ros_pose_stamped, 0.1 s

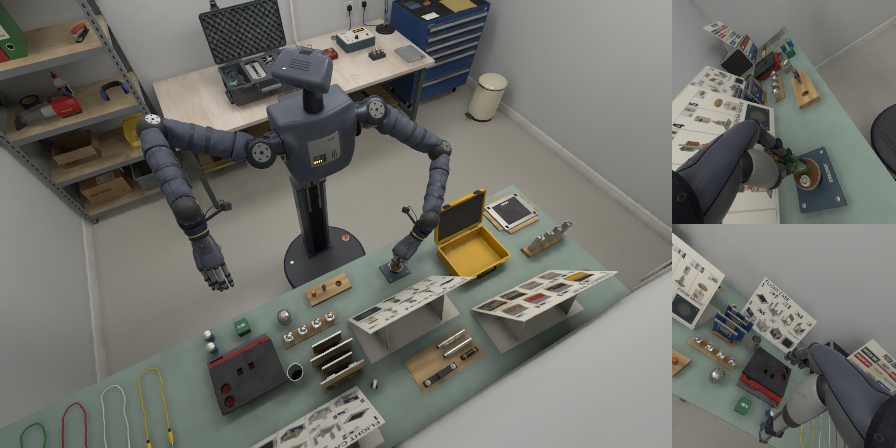R 376 -481 1224, 0 0 -100, 100 0 0, 96, tips 15 -12 123, 21 106 124, 4 106 125, -13 107 122, -28 104 102. L 475 141 919, -1 -6 -100, -19 98 -6, 0, tips 14 -40 124, 24 -50 126, 7 -53 125, -10 -43 56, -22 -42 51. Base. Camera 972 -372 2153, -51 24 -82, 46 89 -3
right_pose: {position: {x: 0.3762, y: -0.4813, z: 1.2244}, orientation: {x: -0.707, y: -0.707, z: 0.000, w: 0.001}}
right_gripper: {position: 0.0960}
right_thumb: {thumb_x: 0.0149, thumb_y: -0.0120, thumb_z: 0.1231}
right_index: {index_x: 0.0211, index_y: 0.1056, index_z: 0.1242}
right_middle: {middle_x: 0.0039, middle_y: 0.1063, middle_z: 0.1253}
right_ring: {ring_x: -0.0126, ring_y: 0.1067, ring_z: 0.1216}
right_little: {little_x: -0.0282, little_y: 0.1044, little_z: 0.1022}
left_pose: {position: {x: 0.4750, y: 0.1409, z: 0.9191}, orientation: {x: 0.097, y: -0.995, z: 0.029, w: 0.009}}
left_gripper: {position: 0.0000}
left_thumb: {thumb_x: 0.0143, thumb_y: -0.0400, thumb_z: 0.1238}
left_index: {index_x: 0.0244, index_y: -0.0496, index_z: 0.1255}
left_middle: {middle_x: 0.0069, middle_y: -0.0532, middle_z: 0.1249}
left_ring: {ring_x: -0.0101, ring_y: -0.0433, ring_z: 0.0557}
left_little: {little_x: -0.0220, little_y: -0.0420, little_z: 0.0512}
base: {forward: 0.0000, left: 0.0000, turn_left: 0.000}

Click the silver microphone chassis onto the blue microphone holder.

right_pose: {position: {x: 0.3752, y: -0.4817, z: 1.2248}, orientation: {x: -0.707, y: -0.707, z: 0.000, w: 0.001}}
left_pose: {position: {x: 0.4750, y: 0.1408, z: 0.9230}, orientation: {x: 0.097, y: -0.995, z: 0.029, w: 0.007}}
left_thumb: {thumb_x: 0.0192, thumb_y: -0.0719, thumb_z: 0.1078}
left_index: {index_x: 0.0184, index_y: -0.0335, index_z: 0.1175}
left_middle: {middle_x: 0.0049, middle_y: -0.0381, middle_z: 0.1159}
left_ring: {ring_x: -0.0104, ring_y: -0.0428, ring_z: 0.0559}
left_little: {little_x: -0.0215, little_y: -0.0415, little_z: 0.0516}
